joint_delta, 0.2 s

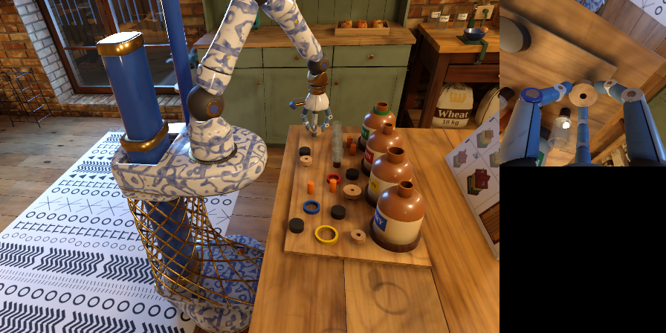R joints -44 27 -7 117 6 34 -53, 397 247 47, 0 1 -100, 7 100 1, 39, tips 0 -26 146, 24 14 146, -24 14 146. Torso joints 523. Base. Camera 399 -843 657, -19 79 -58, 98 19 -8

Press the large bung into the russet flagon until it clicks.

R491467482487500547494485t500510497i487493495m513493495 B500500500
